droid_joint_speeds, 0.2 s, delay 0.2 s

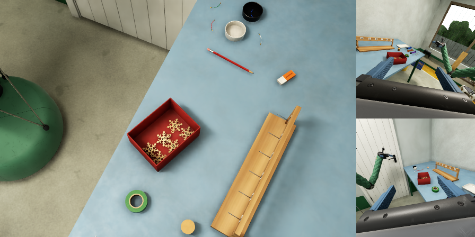R joints 25 21 7 111 103 -85 132, 720 -240 279, 17 98 -7, 98 -16 11, 110. L joints 0 27 50 130 -72 87 -24, 490 497 302, 62 -78 -10, -76 -63 13, 110. Torso joints 640. Camera 1109 -34 1042, -22 31 -93, 82 57 0

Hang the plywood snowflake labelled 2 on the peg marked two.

[0.00, 0.00, 0.00, 0.00, 0.00, 0.00, 0.00, 0.00, 0.02, 0.26, -0.42, 0.00, -0.35, -0.09, 0.66, 0.22, 0.000]
